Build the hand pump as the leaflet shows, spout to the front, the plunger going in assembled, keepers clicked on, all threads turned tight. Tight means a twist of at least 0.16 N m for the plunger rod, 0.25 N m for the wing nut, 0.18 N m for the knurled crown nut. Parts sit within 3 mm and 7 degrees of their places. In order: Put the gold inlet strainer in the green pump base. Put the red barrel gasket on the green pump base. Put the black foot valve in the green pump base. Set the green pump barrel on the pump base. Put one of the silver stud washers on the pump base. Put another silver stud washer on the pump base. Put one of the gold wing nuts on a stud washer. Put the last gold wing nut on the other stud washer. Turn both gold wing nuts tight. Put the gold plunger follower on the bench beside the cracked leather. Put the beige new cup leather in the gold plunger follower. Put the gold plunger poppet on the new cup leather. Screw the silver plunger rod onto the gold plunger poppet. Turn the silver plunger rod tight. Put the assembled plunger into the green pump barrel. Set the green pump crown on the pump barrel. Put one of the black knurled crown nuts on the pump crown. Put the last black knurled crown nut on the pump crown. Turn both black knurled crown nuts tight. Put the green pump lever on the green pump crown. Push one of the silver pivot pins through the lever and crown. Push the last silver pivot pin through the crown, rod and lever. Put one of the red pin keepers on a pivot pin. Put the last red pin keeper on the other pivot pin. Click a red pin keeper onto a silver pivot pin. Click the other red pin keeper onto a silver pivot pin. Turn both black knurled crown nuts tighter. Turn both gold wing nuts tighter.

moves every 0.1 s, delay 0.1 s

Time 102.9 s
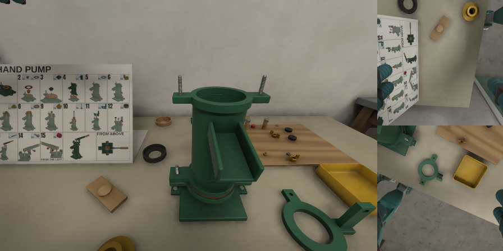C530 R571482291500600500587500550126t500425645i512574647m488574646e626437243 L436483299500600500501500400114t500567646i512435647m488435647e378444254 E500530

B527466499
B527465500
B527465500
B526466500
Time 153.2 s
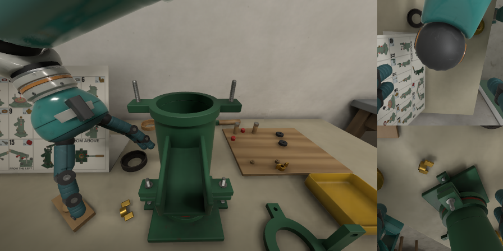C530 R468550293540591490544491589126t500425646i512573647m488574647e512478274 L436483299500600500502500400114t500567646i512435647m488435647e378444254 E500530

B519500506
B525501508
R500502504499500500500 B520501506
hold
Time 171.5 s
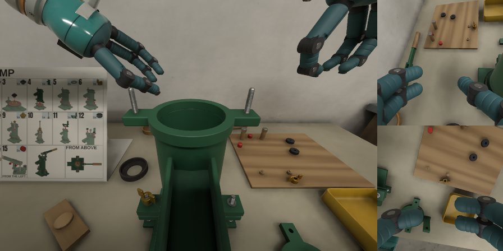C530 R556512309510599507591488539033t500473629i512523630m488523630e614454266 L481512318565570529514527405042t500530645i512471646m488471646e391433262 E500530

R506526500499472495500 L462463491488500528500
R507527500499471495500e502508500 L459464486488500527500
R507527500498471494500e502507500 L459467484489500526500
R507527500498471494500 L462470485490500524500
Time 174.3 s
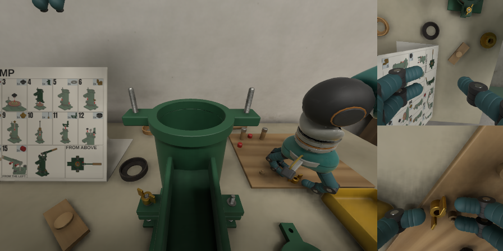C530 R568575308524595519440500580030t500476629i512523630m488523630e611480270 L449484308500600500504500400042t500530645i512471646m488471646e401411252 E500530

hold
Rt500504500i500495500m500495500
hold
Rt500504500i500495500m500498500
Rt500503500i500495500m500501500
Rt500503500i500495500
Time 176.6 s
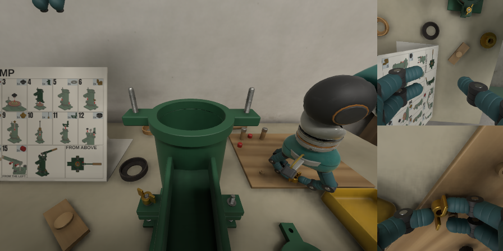C530 R568573308524595518440500580011t500485629i512513631m488514628e611480269 L449484308500600500504500400042t500530645i512471646m488471646e401411252 E500530

R494479497504519507500i500489495m500499500
R492484495504527509500
R492489494505530510500
R491492494505532510500t500507497i500488494m500499500
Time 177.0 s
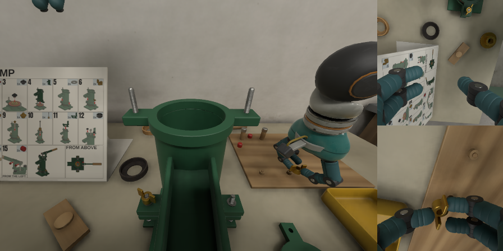C530 R564564306519597517473488596010t500485629i512513632m488513628e614477267 L449484308500600500504500400042t500530645i512471646m488471646e401411252 E500530

R491493494504533511500
R491493494503532511500
R491494494503532510500
R491494494502533509500
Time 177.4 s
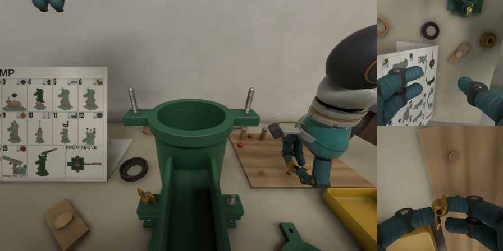C530 R561561303512598515518483597010t500486630i512513632m488512628e616478265 L449484308500600500504500400042t500530645i512471646m488471646e401411252 E500530

R491494494502533510500
R491494494501533510500
R491494494501533509500i500488492e503501497
R491494495500533509500
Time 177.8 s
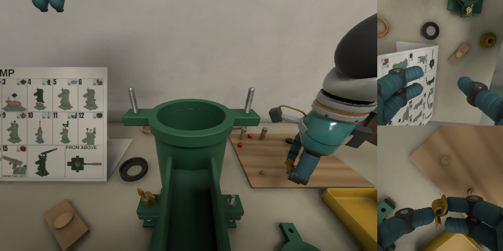C530 R557559301505599513565487575009t500486630i512513632m488512628e618480263 L449484308500600500504500400042t500530645i512471646m488471646e401411252 E500530

R491494495499534509500
R492494494499534509500
R491493494498533509500
R491493494497533508500
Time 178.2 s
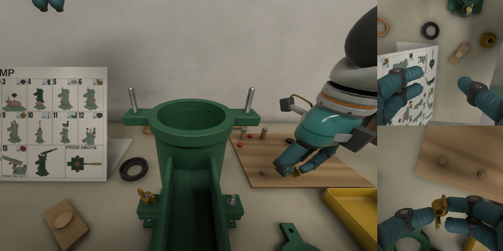C530 R553556298498599511595498533010t500485630i512513632m488512628e619481261 L449484308500600500504500400042t500530645i512471646m488471646e401411252 E500530

R491494494497533508500
R491494494496533508500
R491494494495534508500
R491494494495533508500
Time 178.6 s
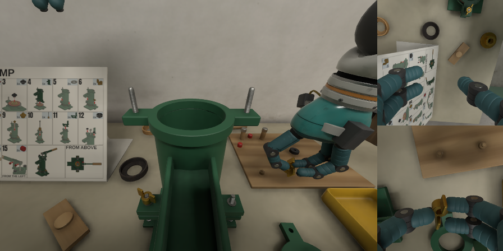C530 R549553296491599508598510482010t500485630i512513632m488512628e620483260 L449484308500600500504500400042t500530645i512471646m488471646e401411252 E500530

R491494494494533507500e502501498
R491494494494533507500e501500498
R491494495493533507500
R492493494492533507500
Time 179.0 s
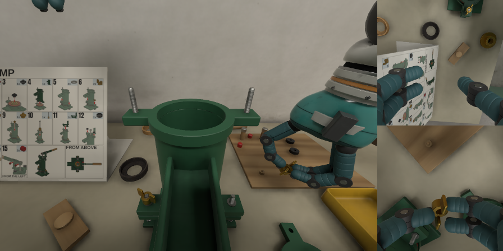C530 R544550293483598506570517431010t500485630i512513632m488512628e621485258 L449484308500600500504500400042t500530645i512471646m488471646e401411252 E500530

R491494494492533507500
R491494494491533506500
R491494494490533506500
R491494494490532506500
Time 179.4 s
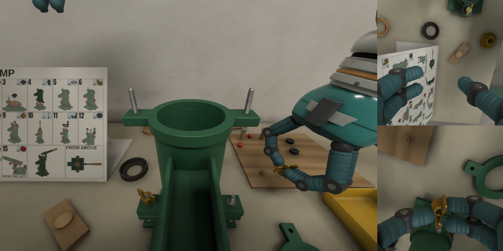C530 R540547290476597503532511406010t500485630i512513632m488512628e621486257 L449484308500600500504500400042t500530645i512471646m488471646e401411252 E500530

R491494494490532506500t500507497i500487492
R490495494489532506500
R488496495488532506500
R483502495488529505500
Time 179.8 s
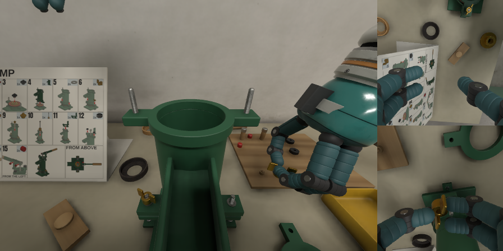C530 R536545287469595502483496401010t500485630i512512632m488512628e621489256 L449484308500600500504500400042t500530645i512471646m488471646e401411252 E500530

R475511495490523504500e487515510
R474516497494515502500
R479516499
R486511500
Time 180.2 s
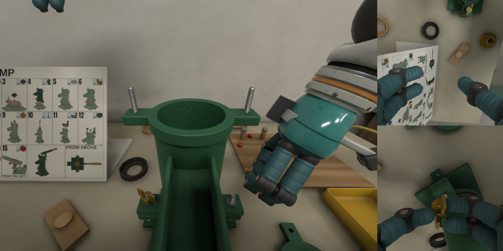C530 R525550286465594500455483412010t500485631i512512632m488512628e615496260 L449484308500600500504500400042t500530645i512471646m488471646e401411252 E500530

R494505500500500500500
hold
hold
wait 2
R496502498504500501500
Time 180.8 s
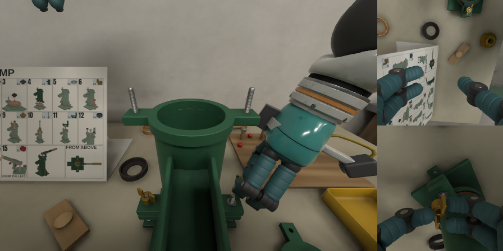C530 R523552286465594500455483412010t500485631i512512632m488512628e613498261 L449484308500600500504500400042t500530645i512471646m488471646e400411252 E500530

R491504496507501502500
R489506496507501503500
R490507497506500502500
R494504499504500501500
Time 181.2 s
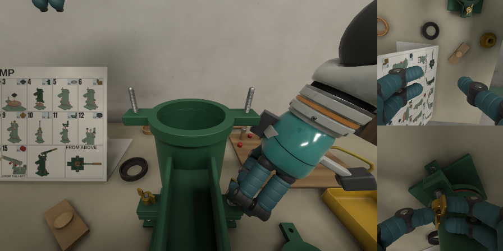C530 R519554285462592509455490411010t500485631i512512632m488512628e613502260 L449484308500600500504500400042t500530645i512471646m488471646e401411252 E500530

R498501500
Ri500486491
hold
hold
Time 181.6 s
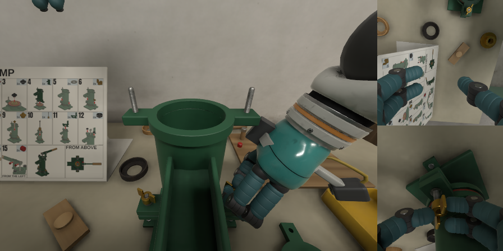C530 R518554285461592511455492411010t500485631i512512632m488512628e612502260 L449484308500600500504500400042t500530645i512471646m488471646e401411252 E500530

R500501501
hold
R500502501
R500503501
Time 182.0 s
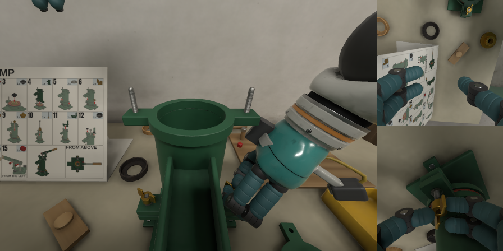C530 R518554285461592511455492411010t500485631i512512632m488512628e612502260 L449484308500600500504500400042t500530645i512471646m488471646e401411252 E500530

R500503500
R500503500
R500503500
R500504500
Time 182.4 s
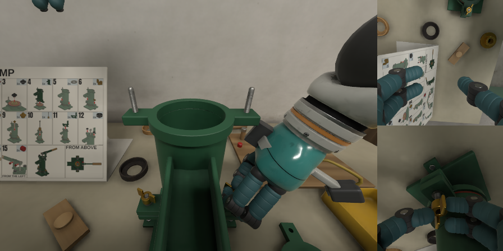C530 R518556285461592511455492411010t500485631i512512632m488512628e612503259 L449484308500600500504500400042t500530645i512471646m488471646e400411252 E500530

R500503500
R500503500
hold
hold
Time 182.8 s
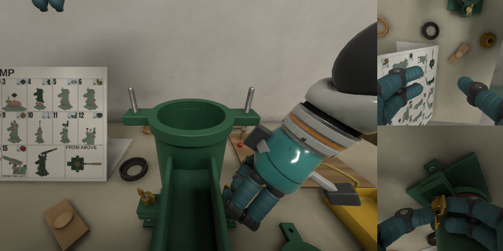C530 R518557285461592511455492411010t500485631i512512632m488512628e612504259 L449484308500600500504500400042t500530645i512471646m488471646e401411252 E500530

hold
Rt500503499i500493496
Rt500500499i500499500
Rt500498500i500502500m500502500
Rt500497500i500503500m500503500
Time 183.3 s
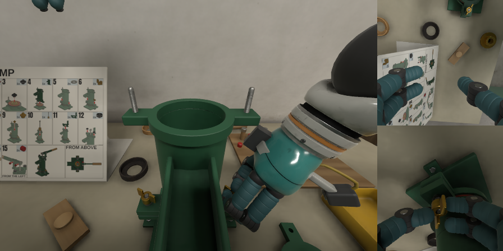C530 R518557285461592511455492411010t500485631i512512632m488512628e612504259 L449484308500600500504500400042t500530645i512471646m488471646e400411252 E500530

Rt500496500i500505500m500505500
Rt500494500i500508500m500506501
Rt500496499i500506499
Rm500503502
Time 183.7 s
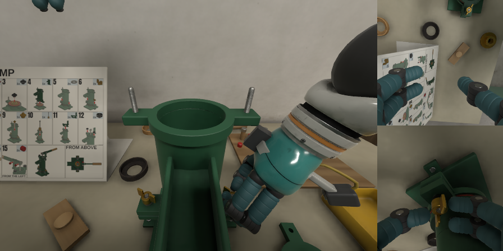C530 R518557285461592511455492411021t500480631i512518632m488517629e612504259 L449484308500600500504500400042t500530645i512471646m488471646e401411252 E500530

Ri500501499
Rm500501501
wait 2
R506495499
R513490499
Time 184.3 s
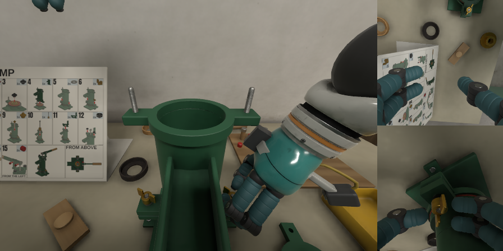C530 R519557285461592511455492411024t500478630i512520631m488519630e612504259 L449484308500600500504500400042t500530645i512471646m488471646e401411252 E500530

R521487498
R526488498
R523490499
R516494500
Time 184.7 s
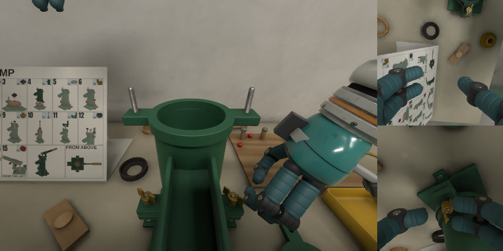C530 R528552284462592511455492411024t500478630i512520631m488519630e619498254 L449484308500600500504500400042t500530645i512471646m488471646e400411252 E500530

R508497500
hold
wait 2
Rt500498502i500502502m500503503
Rt500488510i500513510m500514511
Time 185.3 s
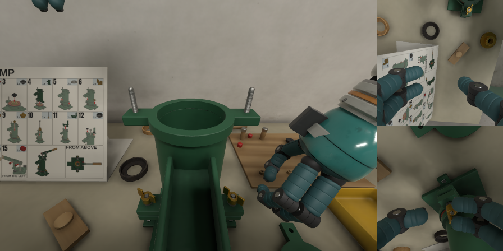C530 R531551284462592511455492411024t500478630i512520631m488519630e623495252 L449484308500600500504500400042t500530645i512471646m488471646e401411252 E500530

Rt500470517i500533517m500533517
Rt500456514i500542514m500542514
Rt500460507i500537507m500537507
Ri500522500
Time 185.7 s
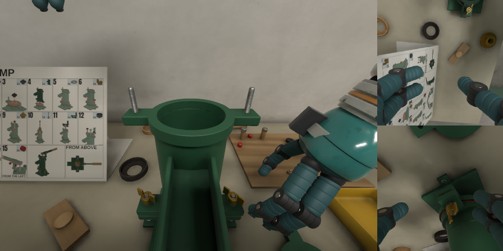C530 R531551284462592511455492411093t500444647i512555648m488555648e623495252 L449484308500600500504500400042t500530645i512471646m488471646e401411252 E500530

Rt500487498i500513498m500514498
hold
hold
R501498498501495499500 L498502496500498500500t500509500i500491500m500491500
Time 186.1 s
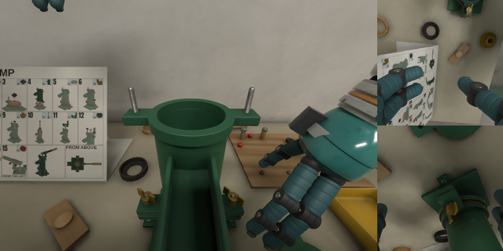C530 R531551284462592511455492411126t500425646i512573647m488573647e623495252 L449484308500600500504500400042t500530645i512471646m488471646e401411252 E500530

R501496495503489498500i500501500 L496505493499496500500t500517500i500483500m500483500
R502494493505481497500e502488504 L493507489498493499500t500525500i500475500m500475500e488506496
R503492491506475495500e501485505 L491509486498491499500t500525500i500472500m500472500e483511495
R503491489507472495500e501486504 L489511483497489499500t500528500i500476500m500476500
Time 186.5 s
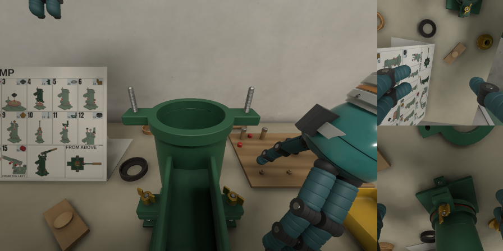C530 R532549282463593508475498403126t500425646i512574647m488574647e623492252 L447487304501600498512498401079t500549646i512453647m488453647e398412251 E500530

R502491488508469495500 L489513481496486498500t500520501i500481500m500481500
R502493487507468496500 L491518480496484498500i500487500m500487500
R500493488507469496500 L493520481496483499500t500507500i500491500m500492500e483513495
R494500490505473497500 L497523484495482499500t500504499e489513500
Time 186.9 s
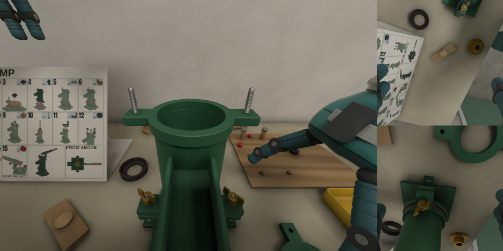C530 R533545276468595501528511405126t500425646i512574647m488574647e623486255 L442495295505600493537491407126t500573646i512427647m488427647e388418247 E500530

R488508493504478498500 L501527488494482499500t500502499i500499500
R486513496502488499500 L505529491494482499500
R487511499e493508507 L508528494495482499500e500512512
R492508500500500500500e493506504 L510530495494482500500e503513516
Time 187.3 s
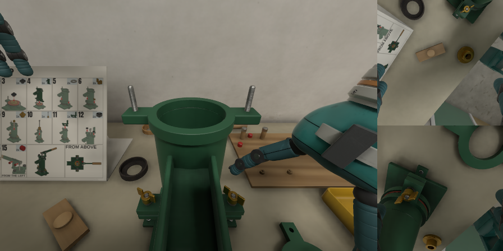C530 R528548273469595498547513413126t500425646i512574647m488574647e619489259 L444505291509599487558484420126t500575646i512426647m488426647e388420249 E500530

L511531497494483500500
L512531499494484500500
R500499500 L513529499495484501500
L513530498494484501500
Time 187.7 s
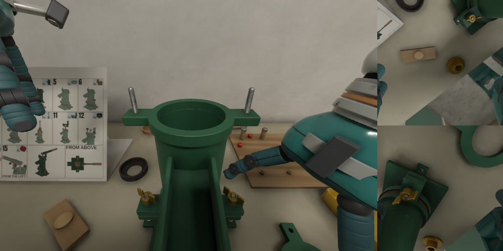C530 R527550273470595498547513413126t500425646i512574647m488574647e617491260 L449519290513597480577478440126t500575645i512426647m488426647e391426257 E500530

L513530499494484501500e515510520
L513530500494485501500e516511520
L514529499495485501500
L514529499495486501500
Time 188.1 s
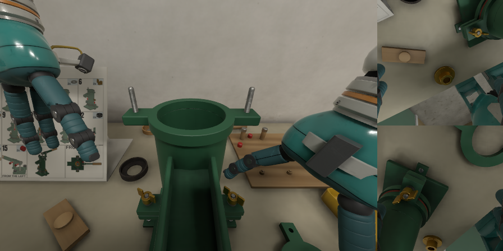C530 R527550273470595498547513413126t500425646i512574647m488574647e617491260 L456534289517595474590475465126t500575645i512426647m488426647e399432268 E500530

L514528499495488501500
L515525499496490501500
L514521499497493501500
L513516500
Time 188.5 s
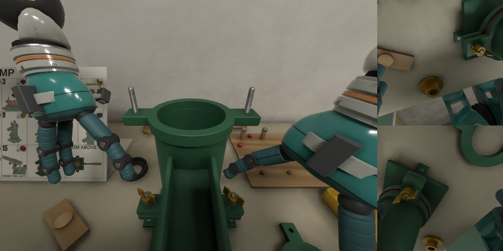C530 R527550273470595498547513413126t500425646i512574647m488574647e617491260 L461544289519594471595475480126t500575645i512426647m488426647e403438274 E500530

L512513500500499500500
L509509500
L506506500
L503503500
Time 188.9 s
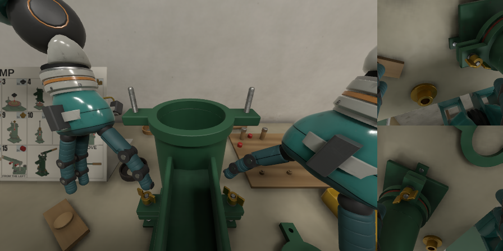C530 R527550273470595498547513413126t500425646i512574647m488574647e617491260 L466550288519594471595475482126t500575645i512426647m488426647e408442278 E500530

hold
hold
R499502494 L499503505
R498504488 L499505510e504504503
